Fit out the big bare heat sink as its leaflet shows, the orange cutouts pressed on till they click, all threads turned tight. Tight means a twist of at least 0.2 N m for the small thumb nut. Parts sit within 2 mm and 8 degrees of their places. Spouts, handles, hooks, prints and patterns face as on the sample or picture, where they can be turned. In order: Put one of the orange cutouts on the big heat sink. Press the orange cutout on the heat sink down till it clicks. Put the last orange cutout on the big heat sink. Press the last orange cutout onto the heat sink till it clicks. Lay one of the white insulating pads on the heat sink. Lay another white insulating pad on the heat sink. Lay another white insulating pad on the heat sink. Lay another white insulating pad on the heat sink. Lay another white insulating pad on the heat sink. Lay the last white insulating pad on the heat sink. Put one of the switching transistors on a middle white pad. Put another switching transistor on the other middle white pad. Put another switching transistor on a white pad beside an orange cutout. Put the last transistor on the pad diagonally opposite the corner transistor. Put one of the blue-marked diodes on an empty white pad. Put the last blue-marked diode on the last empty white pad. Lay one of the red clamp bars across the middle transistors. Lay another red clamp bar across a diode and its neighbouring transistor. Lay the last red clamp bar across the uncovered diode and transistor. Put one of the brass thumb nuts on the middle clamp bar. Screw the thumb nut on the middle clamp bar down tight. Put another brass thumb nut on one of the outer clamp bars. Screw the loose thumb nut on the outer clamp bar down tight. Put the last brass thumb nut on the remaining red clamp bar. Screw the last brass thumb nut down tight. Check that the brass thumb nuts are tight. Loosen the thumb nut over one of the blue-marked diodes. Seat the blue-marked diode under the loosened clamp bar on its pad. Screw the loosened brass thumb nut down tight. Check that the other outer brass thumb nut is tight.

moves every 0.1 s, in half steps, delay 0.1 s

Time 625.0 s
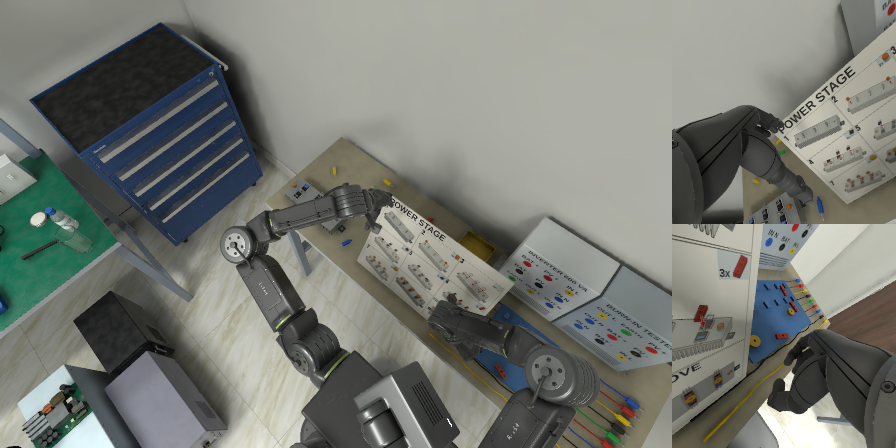C561 R574780298492600498590506457012t515522590i515557591m505537562r492534555l482533550e590683267 L517724378500600499431500428081t513510603i518411604m503410605r489410602l476412586e430706350

R581534456503432495500i500500501e550504454
R581534456504430493500t500499501e574520439
R578534457504430493500e584532428
R578534457505432494500e589540413
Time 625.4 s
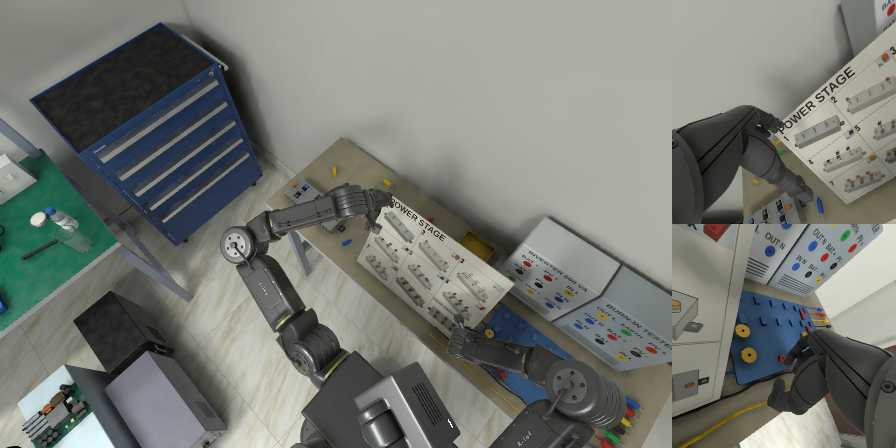C561 R586785293495600498599504490012t515522590i515557591m505537562r492534555l482533550e598683259 L517724378500600499431500428081t513510603i518411604m503410605r489410602l476412586e430706350

R573534458505436496500e596556390
R561528464505446496500e591566383
R546520472504460497500e573566391
R528512480504476497500e543544428
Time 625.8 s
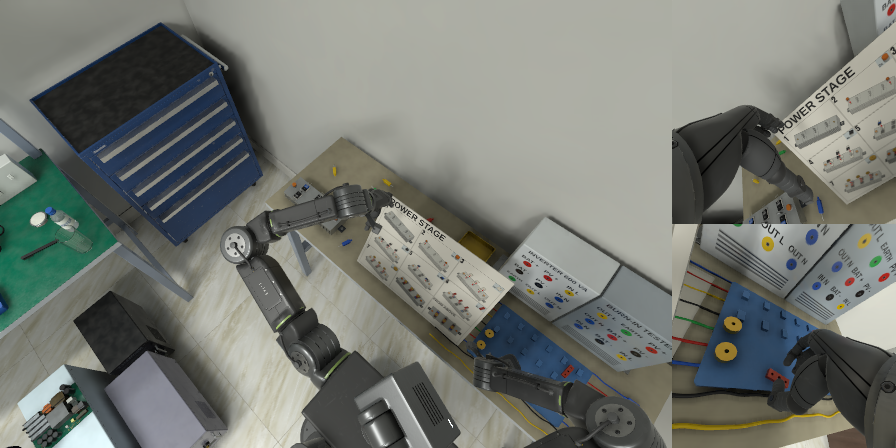C561 R600791285499600499594501533012t515522591i515557592m505537562r492534555l482533550e614692242 L517724378500600499431500428081t513510603i518411604m503410605r489410602l476412586e430707350

hold
hold
hold
hold
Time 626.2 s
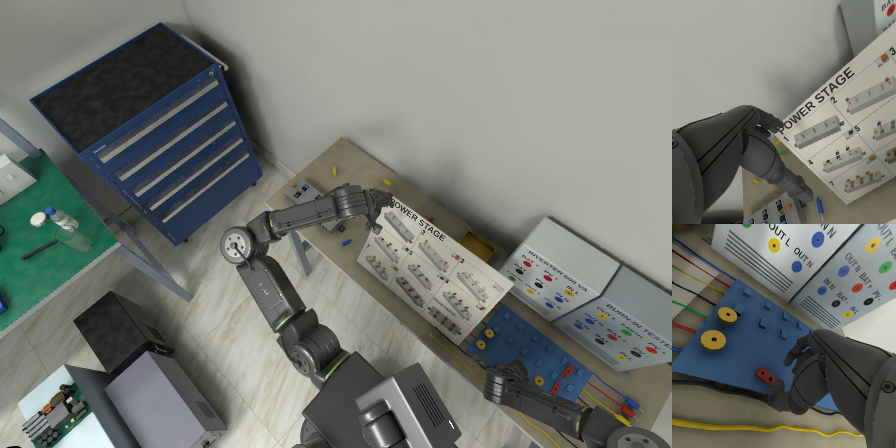C561 R603793283500600500590500543012t515522591i515557592m505537562r492534555l482533550e619697233 L517724377500600499431500428081t513510603i518411604m503410605r489410602l476412586e430706350

R501508498
R502518496
R502528496
R501532498
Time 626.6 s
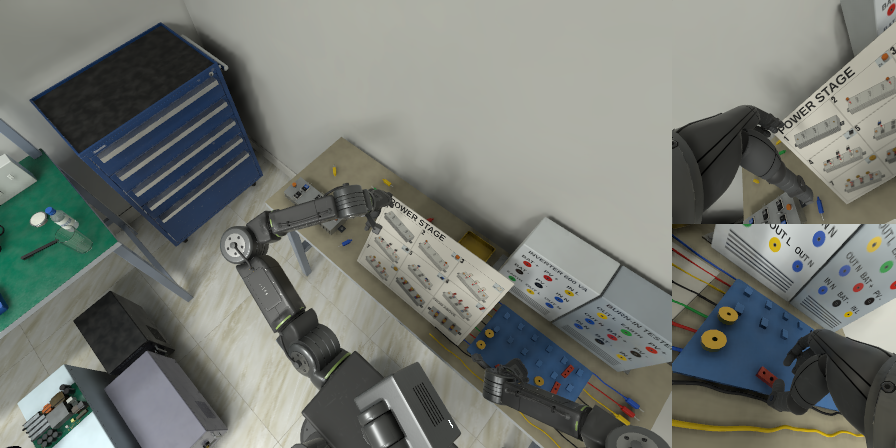C561 R604794283500600500590500543012t515522591i515557592m505537562r492534555l482533550e619698234 L517724378500600499431500428081t513510603i518411604m503410605r489410602l476412586e430706350

R501530498
R499528497
R499520497e507528499
R499514497e508528493
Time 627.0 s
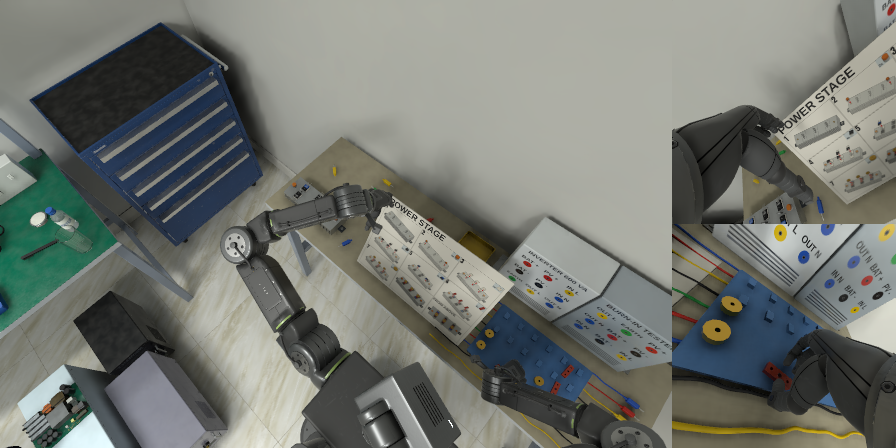C561 R604799283500600500591500543012t515522591i515557592m505537562r492534555l482533550e620703236 L517724378500600499431500428081t513510603i518411604m503410605r489410602l476412586e430706350

R501508498
hold
hold
Rt500503500i500497500
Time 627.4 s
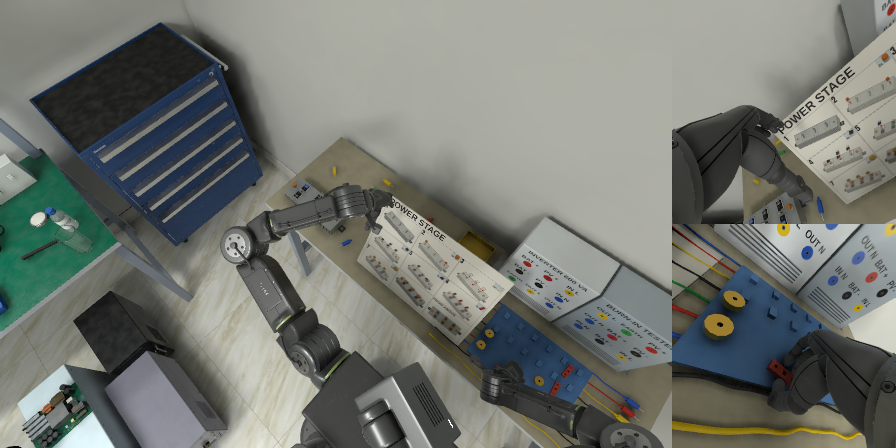C561 R604801283500600500591500543012t515522591i515556591m505537562r492534555l482533550e622706235 L517724378500600499431500428081t513510603i518411604m503410605r489410602l476412586e430707350

Rt500505500i500495500
hold
Rt500503500i500495501
Rt500502500i501495501
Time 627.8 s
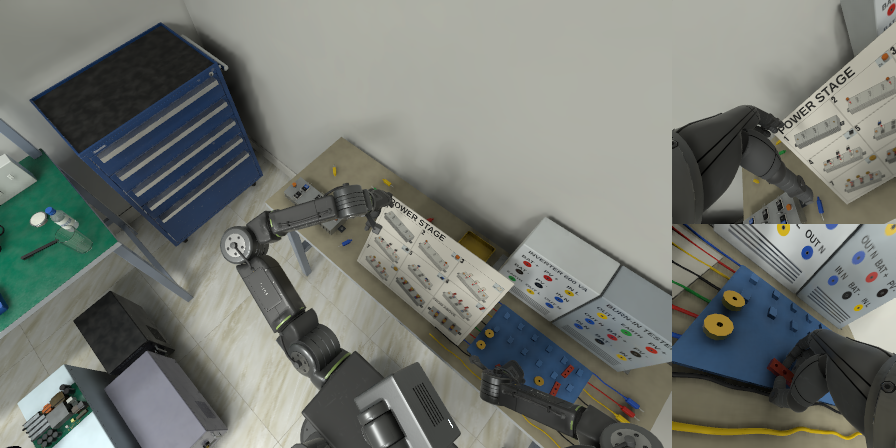C561 R604801283500600500591500542005t515526591i515552591m506537562r492534555l482533550e622706234 L517724378500600499431500428081t513510603i518411604m503410605r489410602l476412586e430707350

Rt500498500i500499500
Rt500501498i500498498m500500499r500500499l501500499
Rt501504497i501497497m500500497r500500497l501500498
hold
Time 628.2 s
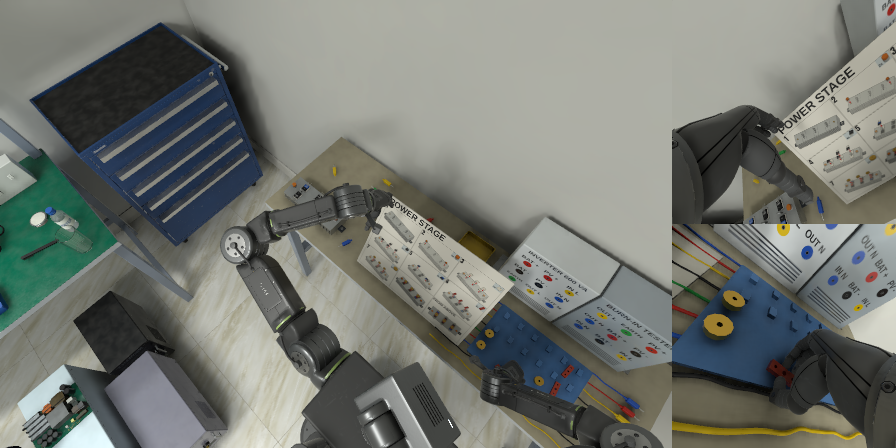C561 R604801283500600500591500542005t514525590i515549591m506537561r492534555l482533550e622706234 L517724378500600499431500428081t513510603i518411604m503410605r489410602l476412586e430707350

Rt501505499i501496499m500500497l501500498
Rm500500497r500500498l501500498
Rr500500498
Rt500505498i500495498m500500497r500500498l500500498
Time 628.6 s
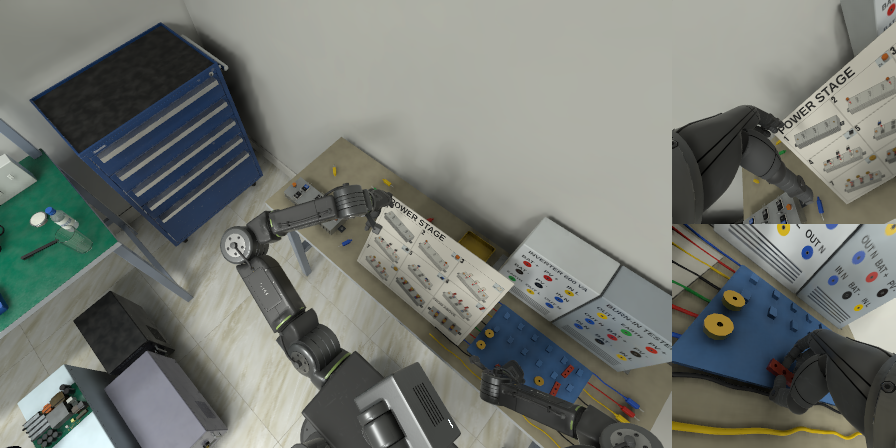C561 R604801283500600500591500543004t515527590i516549591m506537557r492534552l483533547e622706235 L517724378500600499431500428081t513510603i518411604m503410605r489410602l476412586e430707350

Rr500500498l500500498
R499498497
R499496497m500500498r500500498l500501498
R499492497
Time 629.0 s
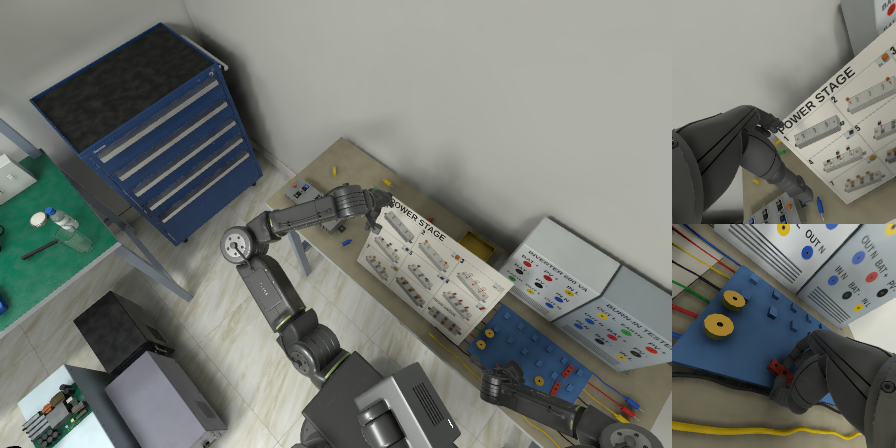C561 R604801283500600500591500543004t515527590i515549591m506537555r492533550l482533545e622706235 L517724378500600499431500428081t513510603i518411604m503410605r489410602l476412586e430707350

R500488500
R500480500
R500466500m500501499r500501499l500501499
R499450497
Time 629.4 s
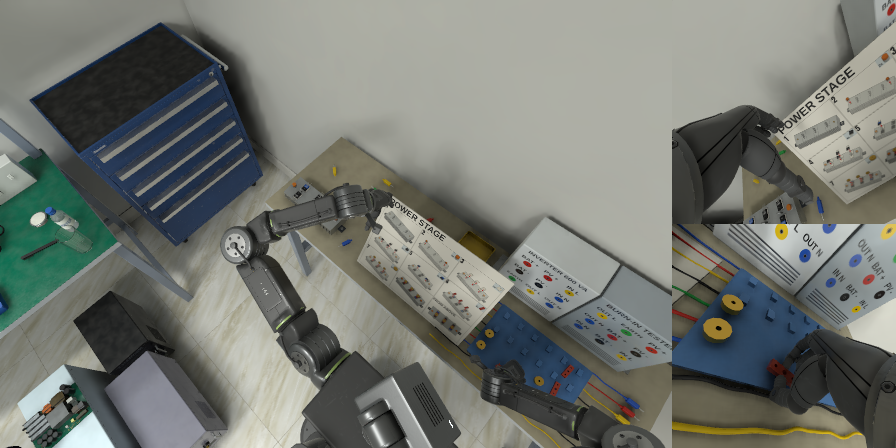C561 R604799283500600500591500542004t515527590i515549591m506537553r492533548l482534544e621705234 L517724378500600499431500428081t513510603i518411604m503410605r489410602l476412586e430707350

R499426497e489444468
R500402496e482428455
R499382497r499501500e474416444
R499372497e470416435
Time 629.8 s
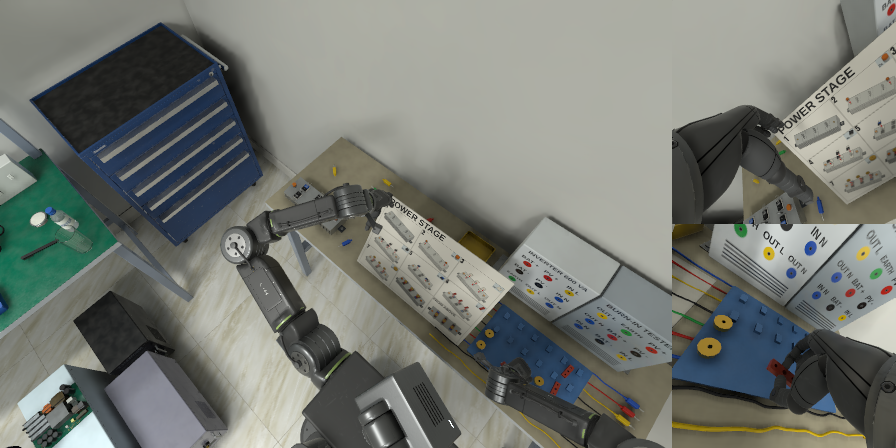C561 R604786283500600500591500542004t515527590i515549591m506538553r492534548l482535543e620697229 L517724378500600499431500428081t513510603i518411604m503410605r489410602l476412586e430707350

R498370499
R499374497
R498392499r500501499
R499416497
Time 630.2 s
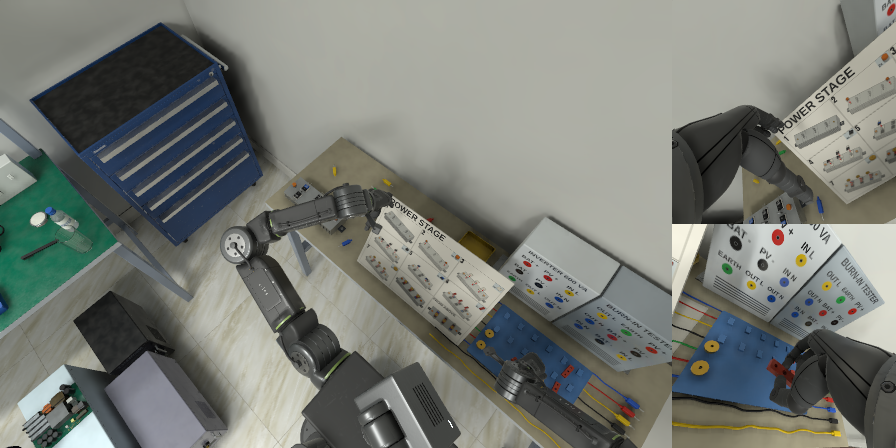C561 R604764283500600500591499542004t515527590i515549592m506538553r491535548l482535543e615683217 L517724378500600499431500428081t513510603i518411604m503410605r489410602l476412586e430706350

R500450500
R501476498
hold
hold
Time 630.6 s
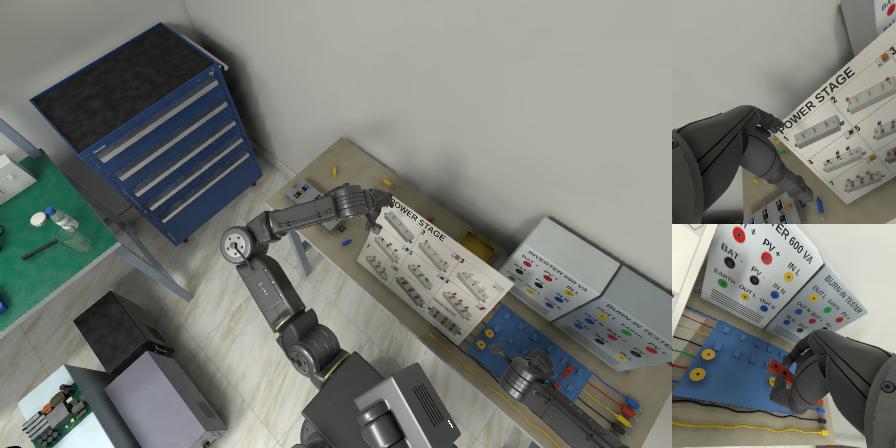C561 R604756283500600500591500543004t515527590i515549592m506538553r491536547l482535543e612679211 L517724378500600499431500428081t513510603i518411604m503410605r489410602l476412586e430706350

R499500497
hold
hold
hold
R499502497
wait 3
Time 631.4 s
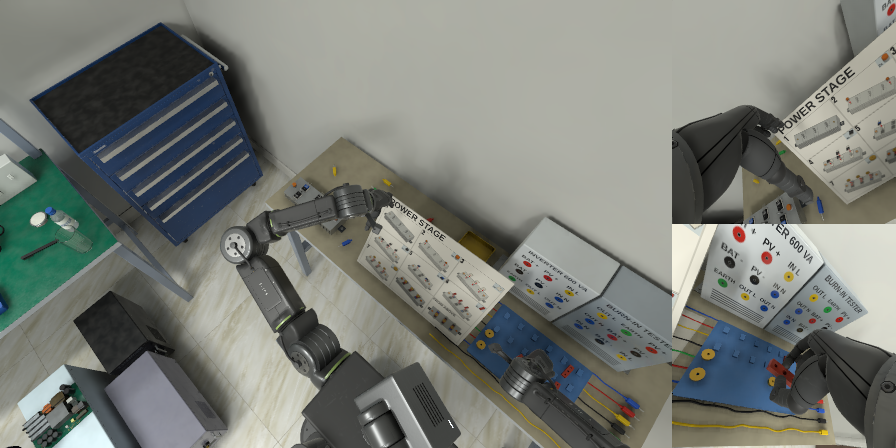C561 R604756283500600500591500542004t515527590i515549592m506538553r491536547l482535543e612679211 L517724378500600499431500428081t513510603i518411604m503410605r489410602l476412586e430706350

hold
B500503500
B500507499
B499513498
B499518497
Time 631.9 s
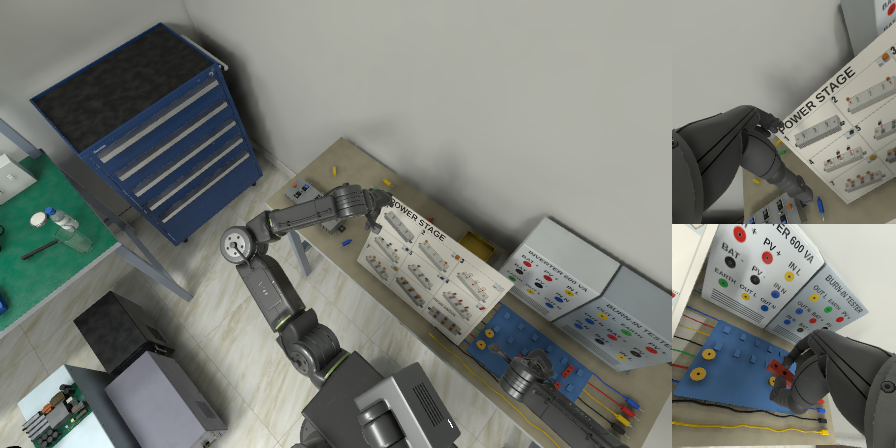C561 R603756284500600500591500542004t515527590i515549592m506538553r491536547l482535543e611679212 L516724378500600500431500428081t513510603i518411604m503410605r489410602l476412586e429706351

B498523496
B498528496
R498498499 B498533495
R498498499e495494502 B498538495
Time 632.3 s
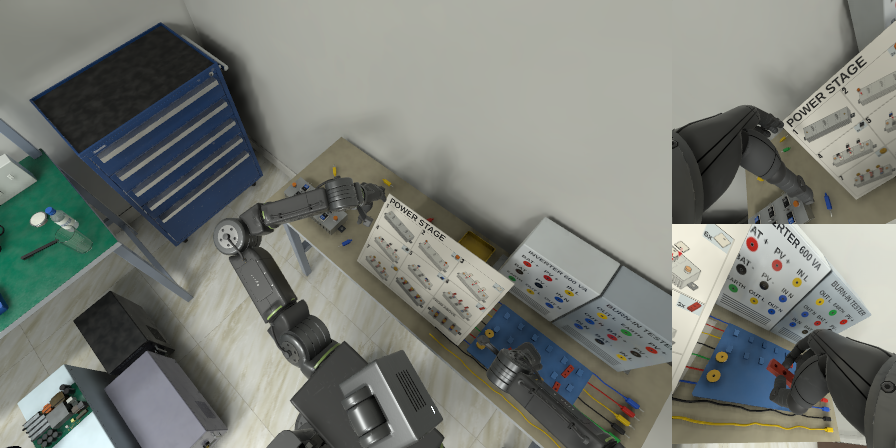C561 R597756288500600500591500542004t515527590i515549592m506538553r491536547l482535543e604679216 L511724384500600500430500429081t513510603i518411604m503410605r489410602l476412586e424706357

Rt500504499i501494497 B498543494
B497547493
B497551492
B497555491
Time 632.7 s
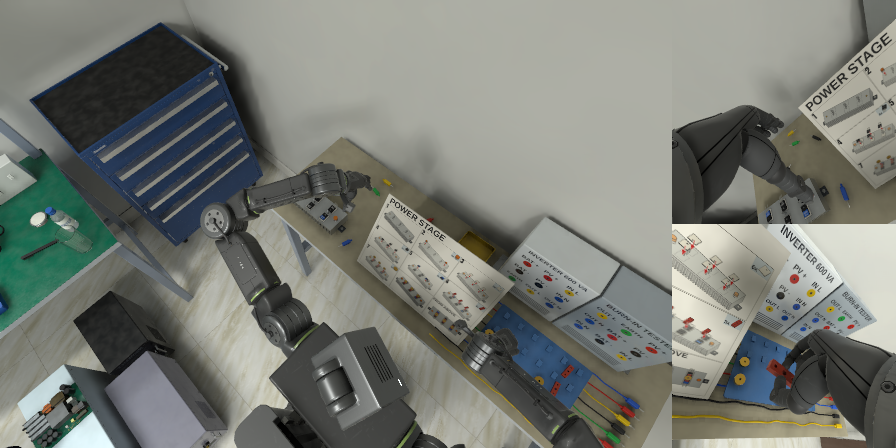C561 R585756298500600500592500540004t515526591i515549591m506538553r491536547l482535543e590679226 L501724394500600500429500430081t513510603i518411604m503410605r489410602l476412586e413707370

B497558491
B497561491
B496564491
B496568490
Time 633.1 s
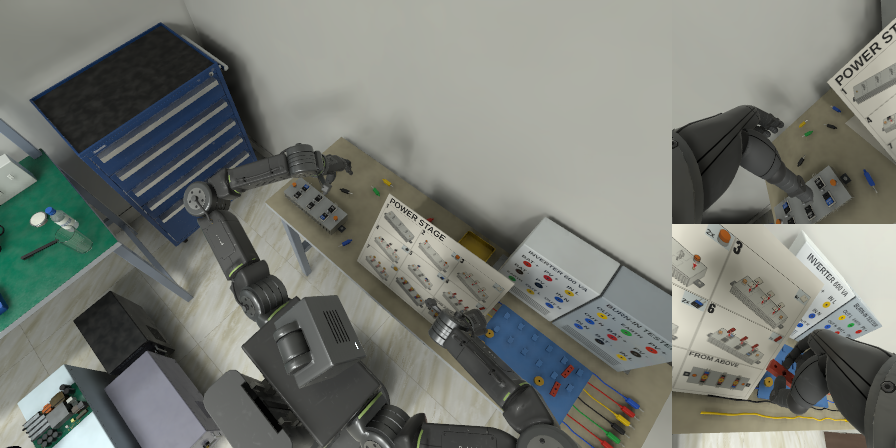C561 R569756311500600500593500538004t515526591i515549591m506538553r491536547l482535543e572679239 L487724410500600500427500432081t513510603i518411604m503410605r489410602l476412586e399707387

B496570489
B497571489
B497572489
B496574489
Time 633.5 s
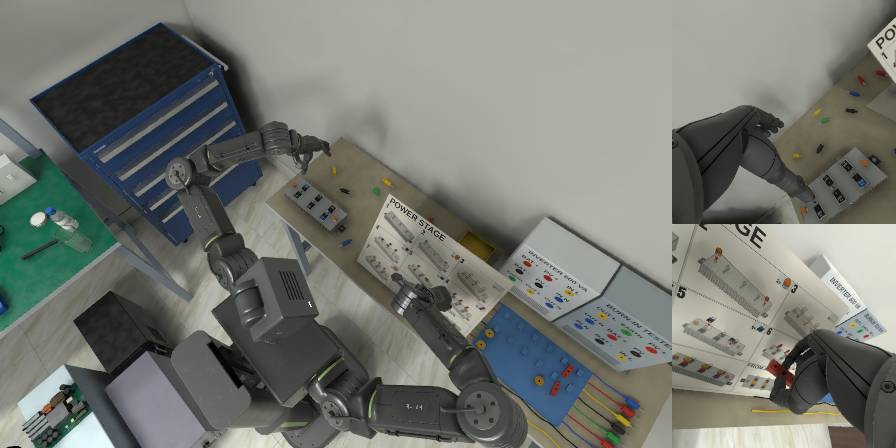C561 R549756327500600500594500535004t515526591i515549591m506538553r491536547l482535543e551679255 L470724429500600500425500434081t513510603i518411604m503410605r489410602l476412586e382707409

B496575489
B496575489
B496575489
B496574489
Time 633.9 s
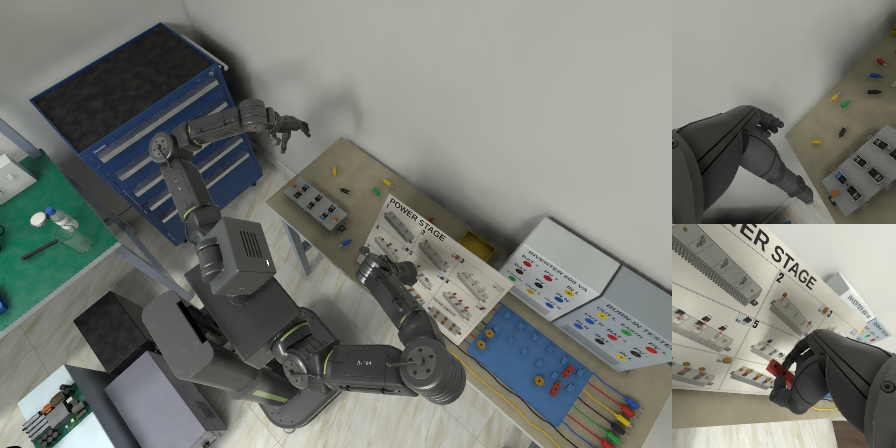C561 R529756346500600500595500532004t515526591i515549591m506538553r491536547l482535543e529679273 L453724449500600500423500436081t513510603i518411604m503410605r489410602l476412586e364707432

B496573489
B496572489
B496571489
B496569490
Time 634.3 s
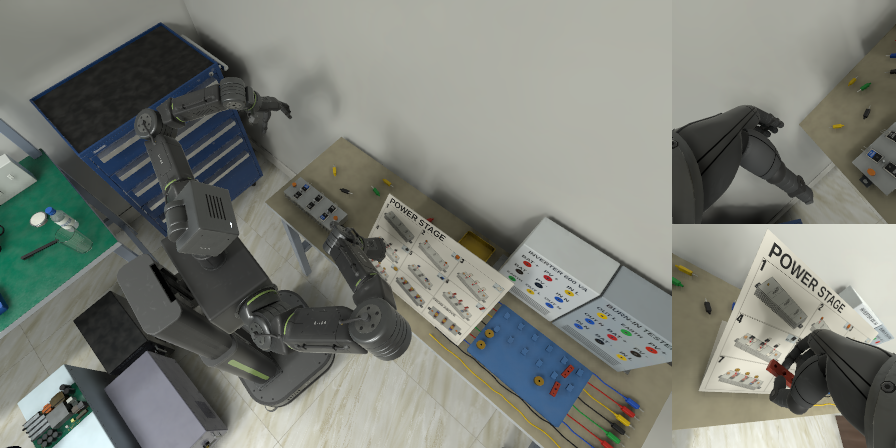C561 R510756365500600500596500529004t515526591i515549591m506538553r491536547l482535543e507679292 L437724471500600499421500439081t513510603i518411604m503410605r489410602l476412586e348707456

B496566490
B497563491
B497561491
B497558492
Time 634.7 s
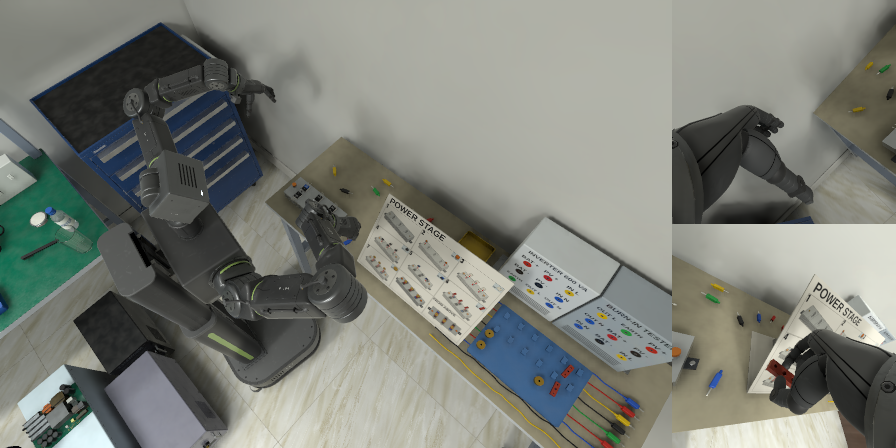C561 R492756382500600500597500526004t515526591i515549591m506538553r491536547l482535543e488679310 L423724490500600499419500441081t513510603i518411604m503410605r489410602l476412586e333707478

B497554492
B497549492
B497545493
B498541494
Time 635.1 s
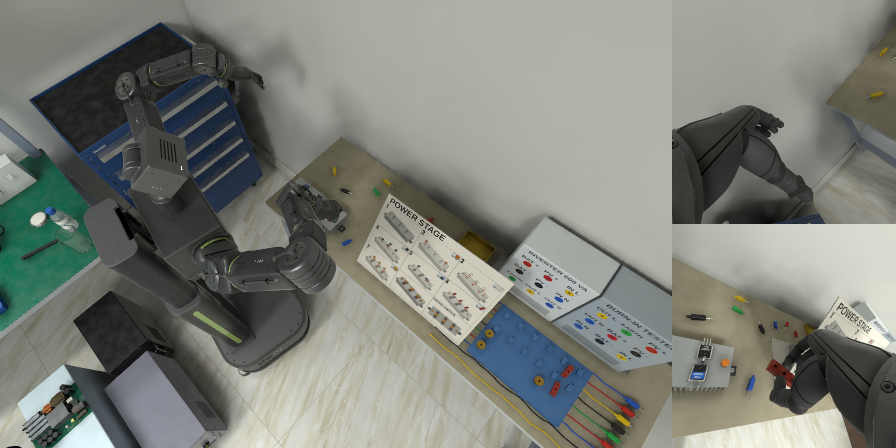C561 R480756396500600500597500524004t515526591i515549591m506538553r491536547l482535543e473679325 L413724505500600499418500443081t513510603i518411604m503410605r489410602l476412586e322706497

B498536495
B498531495
B498526496
B499522497
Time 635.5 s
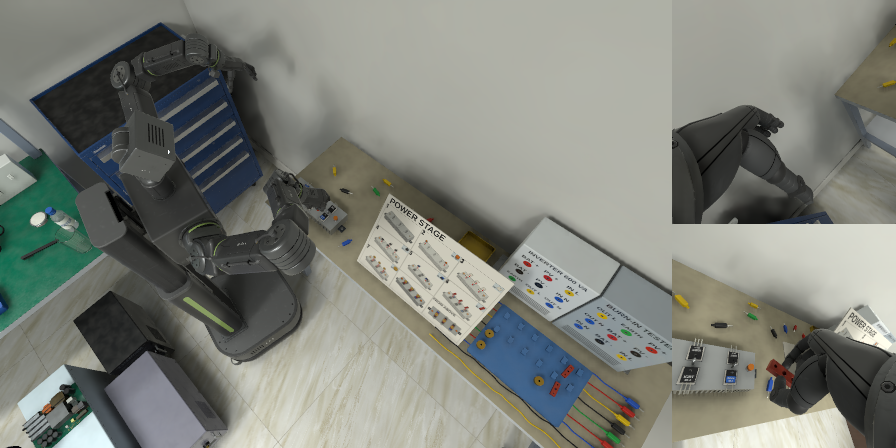C561 R470756408500600500597500522004t515526591i515549591m506538553r491536547l482535543e462679335 L405724518500600499417500444081t513510603i518411604m503410605r489410602l476412586e315706509

B499516498
B499511498
hold
hold
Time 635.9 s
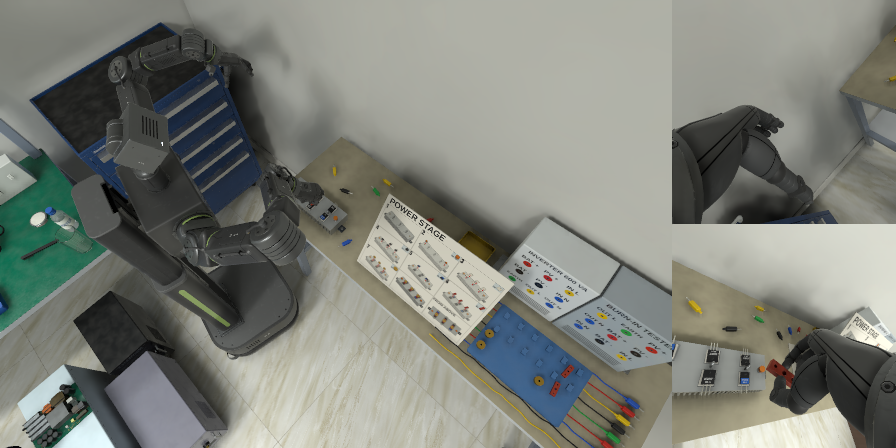C561 R466756412500600500598500522004t515526591i515549591m506538553r491536547l482535543e458679340 L401724524500600499417500445081t513510603i518411604m503410605r489410602l476412586e311706515

hold
hold
hold
hold
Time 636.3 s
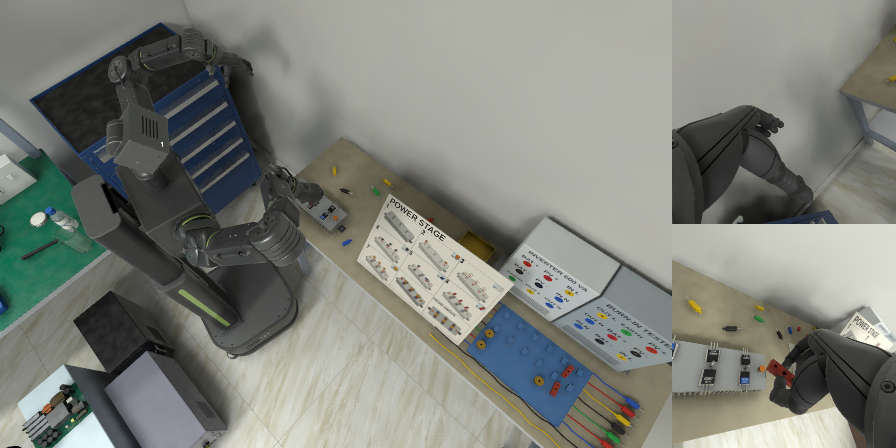C561 R466756412500600500598500522004t515526591i515549591m506538553r491536547l482535543e457679340 L402724523500600500417500445081t513510603i518411604m503410605r489410602l476412586e311706516

hold
hold
R498516510500518498500
R496534524500536498500e512490592
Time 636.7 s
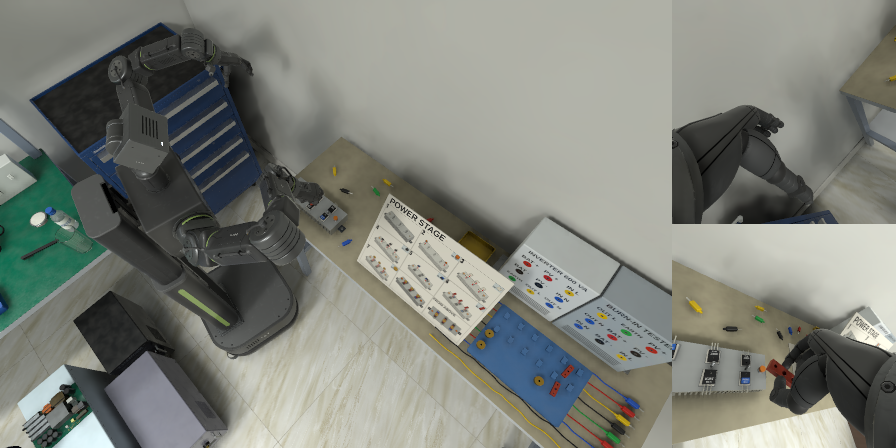C561 R466756412500600500598500522004t515526591i515549591m506538553r491536547l482535543e457679340 L401724523500600499417500445081t513510603i518411604m503410605r489410602l476412586e311707516

R492556541500558498500e502478653
R491568553501570496500e484476686
R490574557499578496500e468488698
R490576557500582494500e465514687
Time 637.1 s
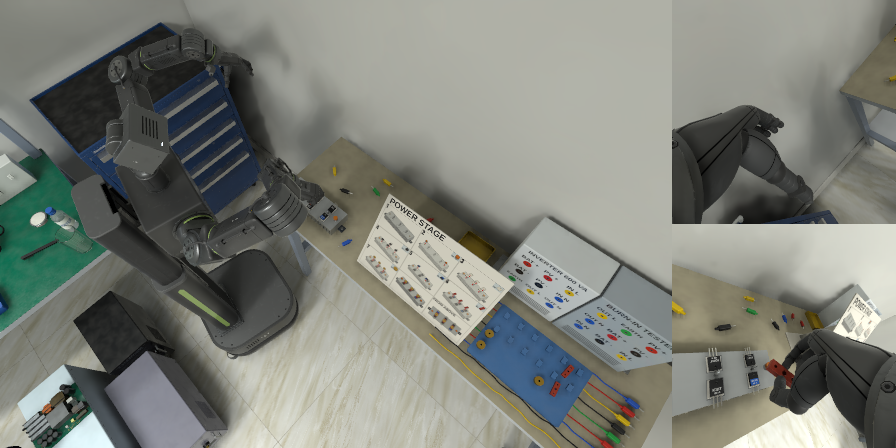C561 R465763417501600500600499500004t515526591i515549591m506538553r491536547l482535543e458676361 L402724523500600500417500445081t513510603i518411604m503410605r489410602l476412586e311706516

R490576555501582494500e476546661
R491576551501580494500e489570631
R494570540501568496500e498574597
R495558528499554498500
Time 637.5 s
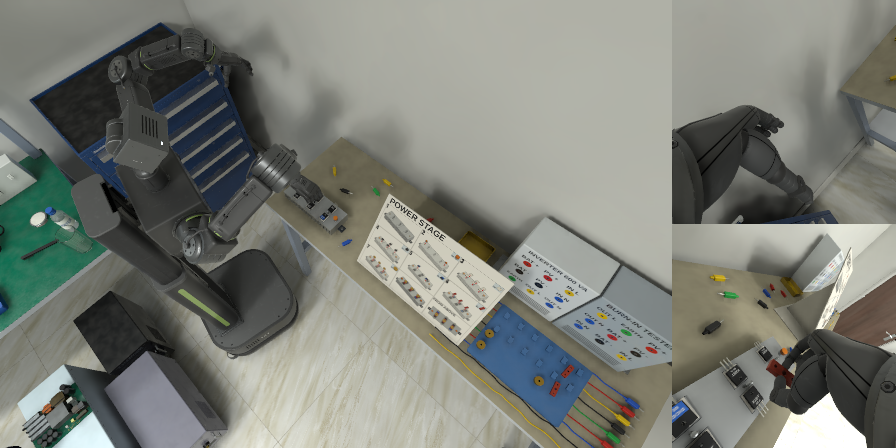C561 R464776427504600498588496454004t515526591i515549591m506538553r491536547l482535543e453681390 L401724524500600500417500445081t513510603i518411604m503410605r489410602l476412586e311706516

R497536514500532498500
hold
hold
R499500496500500500500
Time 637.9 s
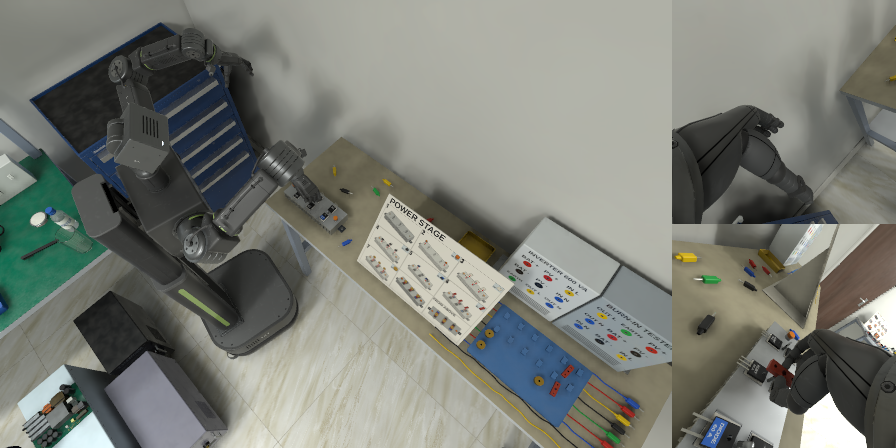C561 R463785432505600497570494429004t515526591i515549591m506538553r491536547l482535543e453689399 L401724524500600499417500445081t513510603i518411604m503410605r489410602l476412586e311707516

hold
hold
R500500498500498498500
hold
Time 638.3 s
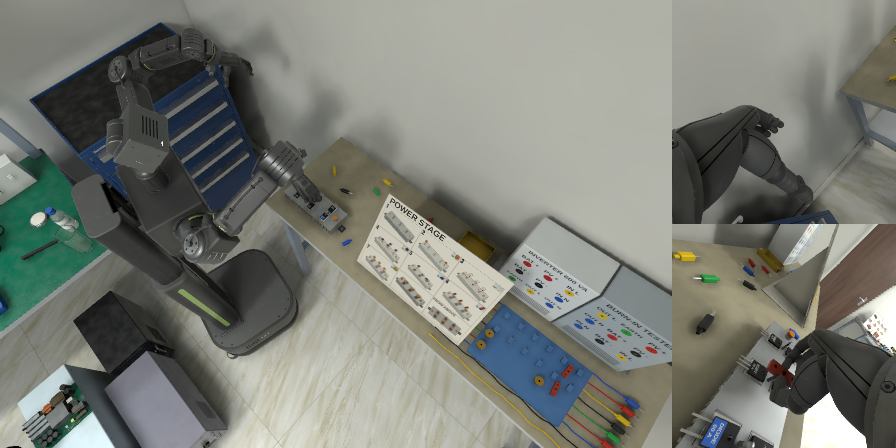C561 R463785432505600497570494429004t515526591i515549591m506538553r491536547l482535543e453690399 L401724523500600499417500445081t513510603i518411604m503410605r489410602l476412586e311707516

R501502496503498497500
R501504496
R500506498
R500506498500500500500
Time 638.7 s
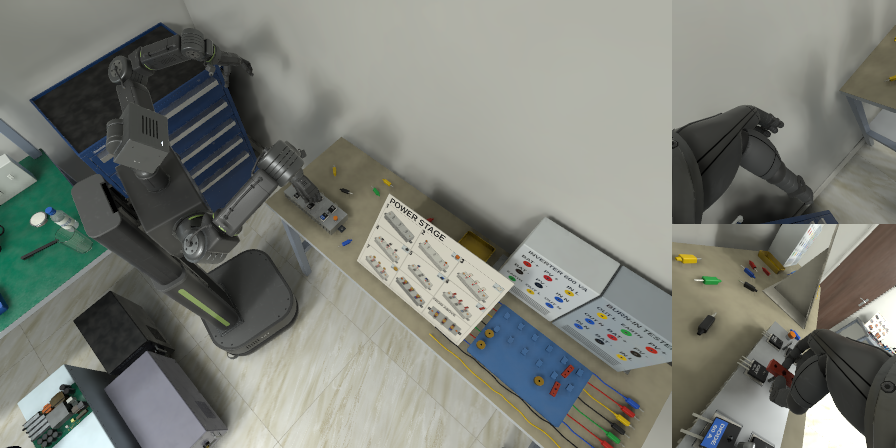C561 R463786432506600498571494430004t515526591i515549591m506538553r491536547l482535543e453690399 L401724523500600499417500445081t513510603i518411604m503410605r489410602l476412586e311707516

hold
R499502498
Rt501505498
hold
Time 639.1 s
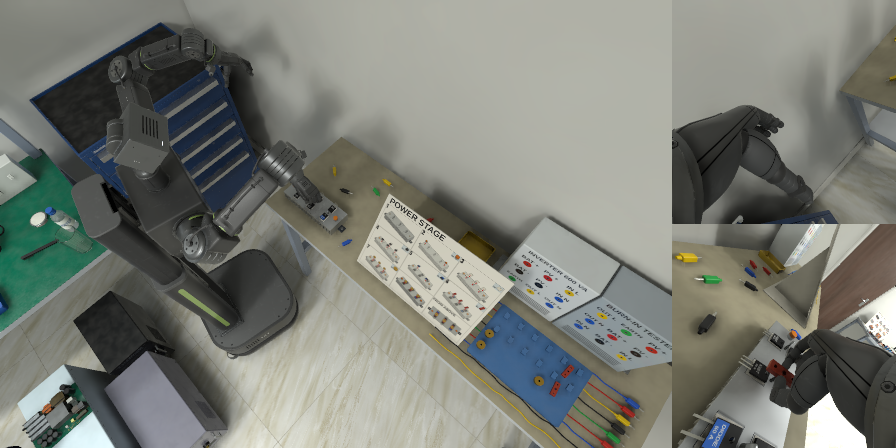C561 R463787432506600497571494430004t515526591i515549591m506538553r491536547l482535543e453690399 L401724523500600499417500445081t513510603i518411604m503410605r489410602l476412586e311707516

hold
R499506498
R499512498
R499516498
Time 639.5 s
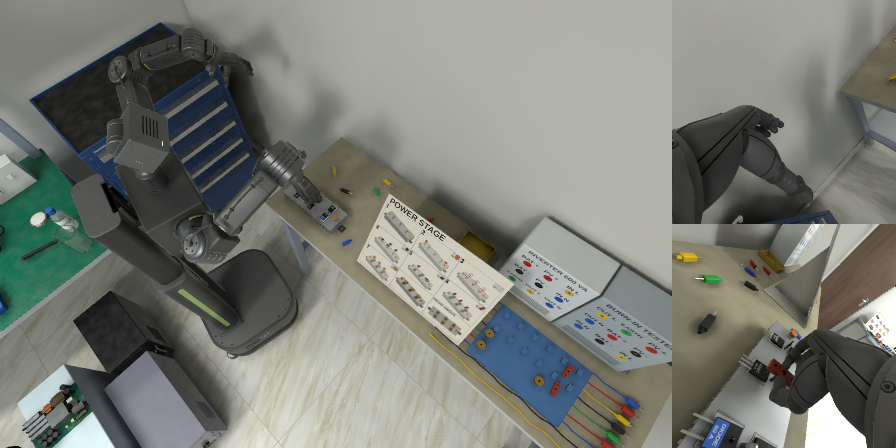C561 R463787432506600497571494430004t515526590i515549591m506538553r491536547l482535543e453690399 L401724523500600499417500445081t513510603i518411604m503410605r489410602l476412586e311707516

R499518498
R499516498
R499512498
R499506498500504500500
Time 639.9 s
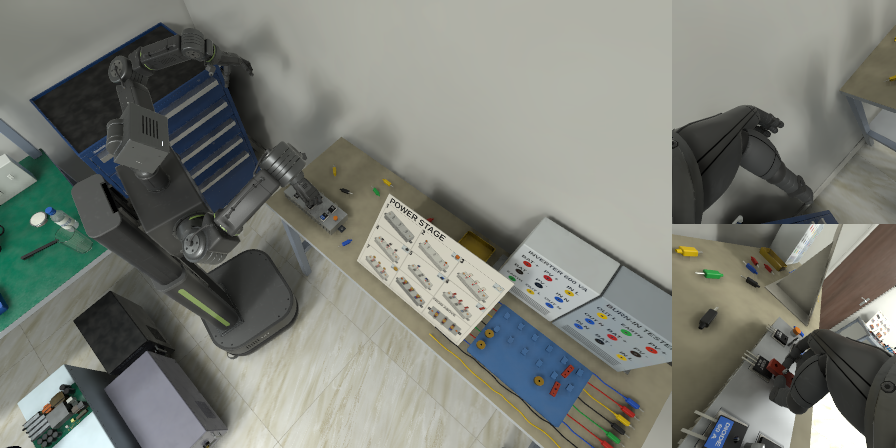C561 R463790432506600497571494430004t515527590i515549591m506538553r491536547l482535543e454692401 L401724523500600499417500445081t513510603i518411604m503410605r489410602l476412586e311707516

R500502498500508500500t501503500i501496498
Rt500501500i500499499
Rt500499500i500501500
R499500498t500499499i500501500
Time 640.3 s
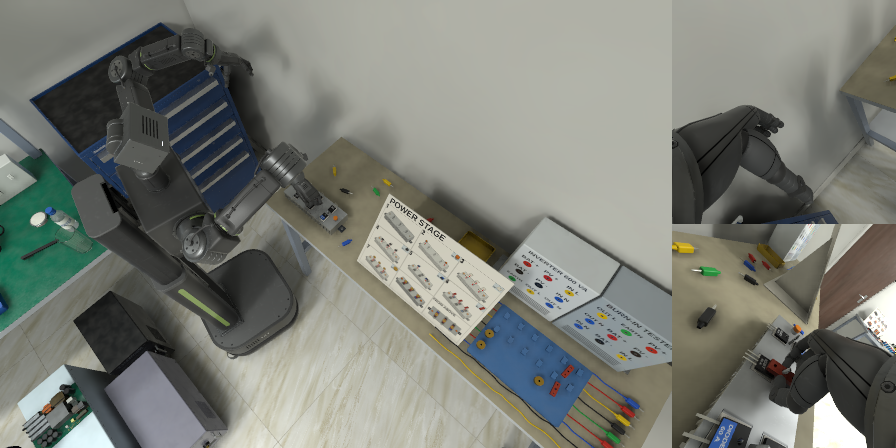C561 R463791432506600497569494427005t515526591i515549591m506538553r491536547l482535543e454693401 L401724523500600499417500445081t513510603i518411604m503410605r489410602l476412586e311707516

Rt500498499i500502500
Rt500498500i500502500
Rt500498500
Rt500500501i500503500m500499502r500500501l500500501
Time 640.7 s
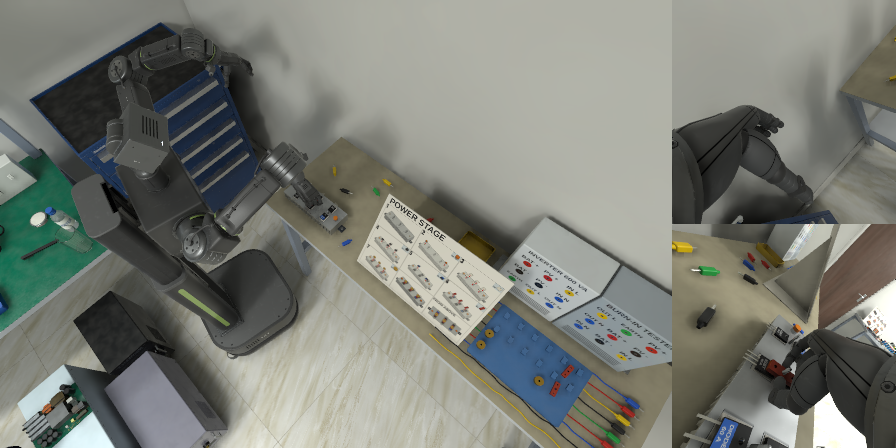C561 R463791432506600497568494427007t515525590i515551591m506538553r491536547l482535543e454694401 L401724523500600499417500445081t513510603i518411604m503410605r489410602l476412586e311707516

R499498498t500501500m500500505r500497503l500499504
R499492498m500500505r500498505
R499486498i499501500m500500505r500499503l500499502
R500470498m500500504r500500502l501499503
